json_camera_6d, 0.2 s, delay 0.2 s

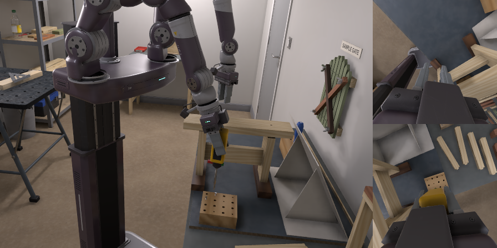R 111 72 988, 33 90 28, -28 37 -88, 46. L 160 -108 1351, -5 91 40, 57 36 -74, 30. Base. Camera 1572, 6 -91 -41
{"right": {"position": [0.111, 0.072, 0.988], "rotation": [0.902, -0.212, -0.375, -0.280, 0.373, -0.885], "gripper": 0.046}, "left": {"position": [0.160, -0.108, 1.351], "rotation": [0.823, -0.190, 0.535, 0.566, 0.358, -0.743], "gripper": 0.030}, "base": [0.000, 0.000, 0.000]}

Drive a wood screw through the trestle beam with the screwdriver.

{"right": {"position": [0.124, 0.072, 1.032], "rotation": [0.918, -0.236, -0.319, -0.212, 0.386, -0.898], "gripper": 0.036}, "left": {"position": [0.162, -0.107, 1.352], "rotation": [0.823, -0.189, 0.535, 0.565, 0.359, -0.743], "gripper": 0.030}, "base": [0.000, 0.000, 0.000]}
